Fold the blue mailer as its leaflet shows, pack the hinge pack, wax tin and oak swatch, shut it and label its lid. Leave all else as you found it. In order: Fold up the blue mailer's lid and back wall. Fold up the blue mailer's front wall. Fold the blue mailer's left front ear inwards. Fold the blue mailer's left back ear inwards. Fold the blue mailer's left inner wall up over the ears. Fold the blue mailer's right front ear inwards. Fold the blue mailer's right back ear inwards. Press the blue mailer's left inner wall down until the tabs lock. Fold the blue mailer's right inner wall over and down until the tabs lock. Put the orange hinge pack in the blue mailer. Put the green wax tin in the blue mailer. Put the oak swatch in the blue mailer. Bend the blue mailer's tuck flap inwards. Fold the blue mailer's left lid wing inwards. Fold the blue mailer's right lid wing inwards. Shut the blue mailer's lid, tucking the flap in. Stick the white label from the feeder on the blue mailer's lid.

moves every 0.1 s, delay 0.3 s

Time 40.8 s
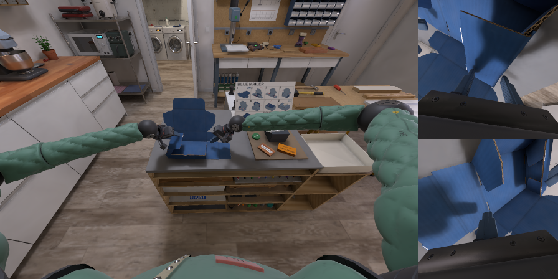C545 R505656400437576516424436509000e645567337 L447647401533576556408538503057e328589296

R503507542502502503500e483519511
R488506533504501501500
R477504517505500500500
R478503496504500500500
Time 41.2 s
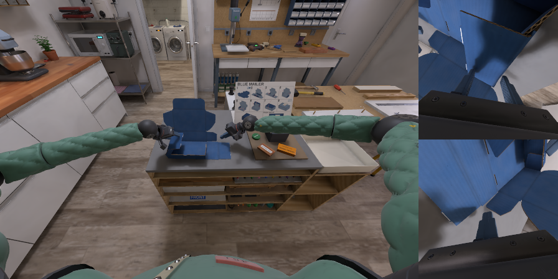C545 R519658413431569522432428514000e651575329 L447647402533576556408538503057e328589296

R483502480504500500500
R491501471
R493500467502501499500
R490498467503501498500
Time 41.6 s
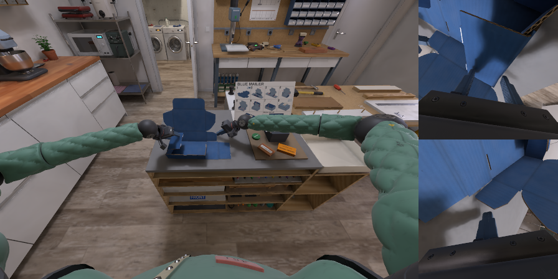C545 R512661421430567526433426511000e644577335 L447647401533576556408538503057e328589295

R484496471503501498500
R476497474502500498500
R471497480503498498500
R469498489506494497500
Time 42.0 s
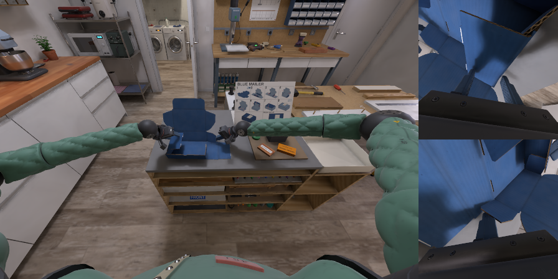C545 R508661409432567530432427508000e646573334 L447647401533576556408538503057e328589296

R468499498509490496500e473499521
R471501507510489495500e470492524
R475502514511489495500e469489524
R483501518508492497500e472487521
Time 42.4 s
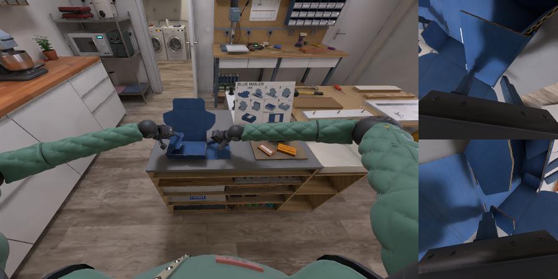C545 R496660401433567531429429501000e642580336 L447647402533576556408538503057e328589296

R491500519505495498500e477487517
R497499512e485491511
R500498500501500499500e492494506
R503489482498501493500e499488503
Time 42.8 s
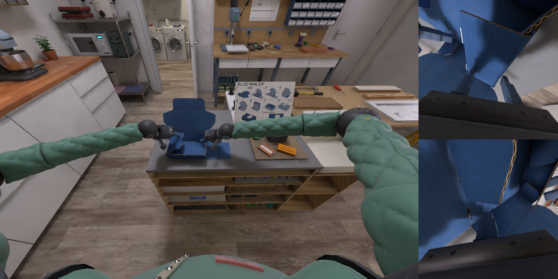C545 R486662406433568531426435481000e631576345 L447647402533576556408538503057e328590296

R506477467494502487530e500476504
R508467466489507485500e496467507
R510464473484514486540e492462509
R510468482482521488540
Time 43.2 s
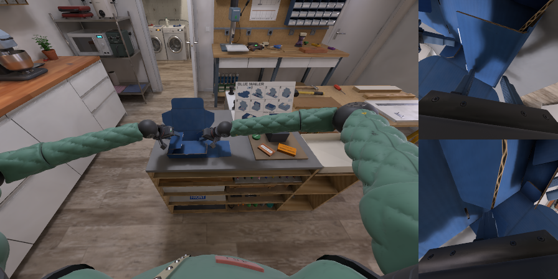C545 R485660406436571530423439480000e629572346 L447647401533576556408538503057e328589295

R510476490483526491540
R510486495485530493528
R509491497486533494500e484492509
R507495498488533495500
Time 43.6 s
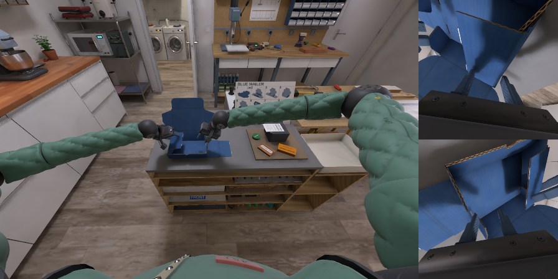C545 R489646396457587524411454507050e628558349 L447647402533576556408538503057e328590296

R507497498489533496500
R507500498489533496500
R507500499490533496500
R507500499490533495500e483502508 Le503502504
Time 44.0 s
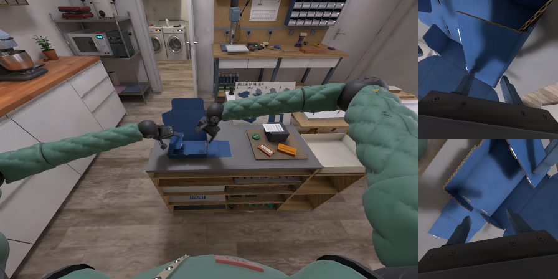C545 R493643394476595521423468556078e623554352 L447647402533576556408538503057e328590296

R507500499490533496500e482501508
R506500498490534496500
R506500498491532496500
R504500498494519497500
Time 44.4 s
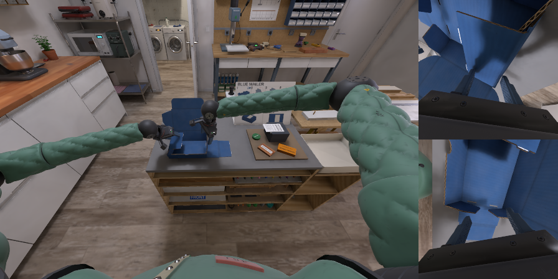C545 R496643394491599514459484590078e618554354 L447647401533576556408538503057e329590296

R502499499498506499500
hold
hold
hold
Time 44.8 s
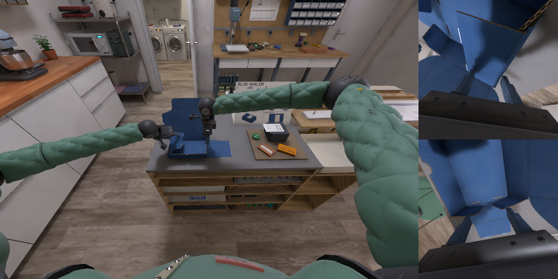C545 R498644394500600503499497600078e614555356 L447647401533576556408538503057e329589296

hold
hold
R502499499
hold
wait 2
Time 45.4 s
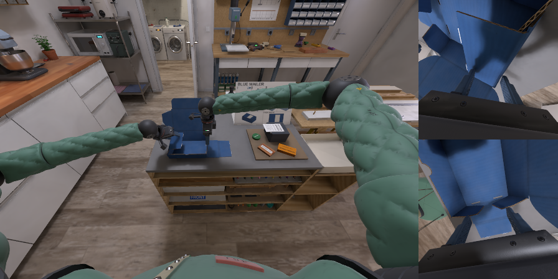C545 R497643394500600503499497600078e614555356 L447647401533576556408538503057e329590296

R499503502500499500506
R498507504 L500501499
R499509503500499500500 L499498502498498500500
R500507501 L499495504497496497508
R501505499 L499493504498497492500
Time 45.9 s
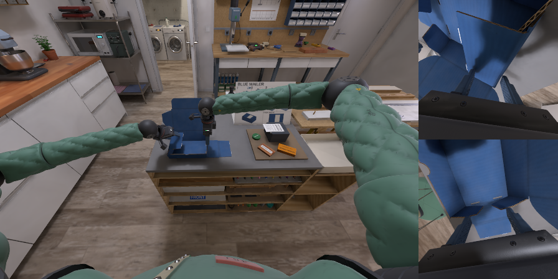C545 R497645394500600503498497600078e614555356 L447647401533576556408538503057e329590296

R501505499 L499493501500499489510
R501506498501500500500 L499494499500500492500
R500507498501500500493 L500498499500500497500
R500508498502500500500
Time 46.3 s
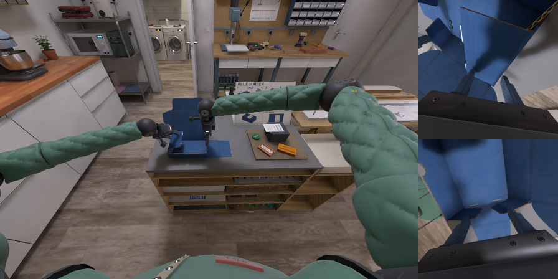C545 R497647395500600503498497600083e613557356 L446646403537575555411546498066e328590295

R499510498502500500479
R499510497502500500500
R499510497503500500487
R500512497
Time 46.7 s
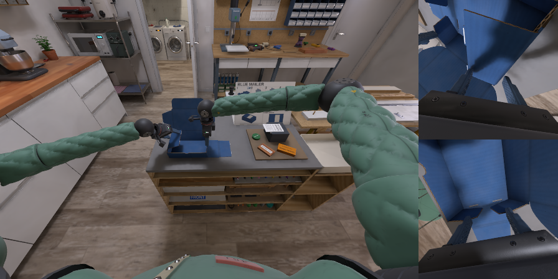C545 R496648396500600504498496600065e612557357 L446645403541572555413550498066e327590293

R500511498502500500488
R500511497
R501507498501501500494 L502500499500500502500
L502504499500500512500
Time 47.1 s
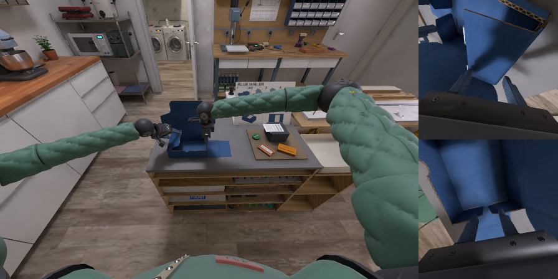C545 R496650395500600507497493600035e612558357 L446645403541573555413550498066e327590293

R502507500501500500496 L503510499499500523496
L502514500499500525500e521501532
R502506500 L500514500500500522489e520501528
L497513499500500519500e517502522
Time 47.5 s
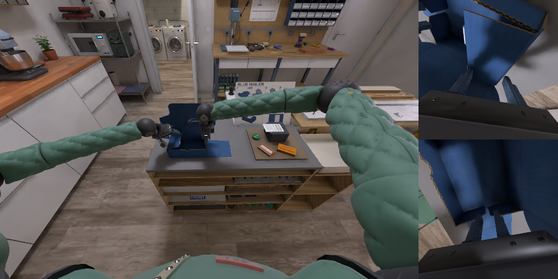C545 R495651395500600508498492600022e612559358 L446647403532577555408540498066e329590296

L496513499499500518489
L494510499499499518500
L493508500500500517492
L492506499500500512500
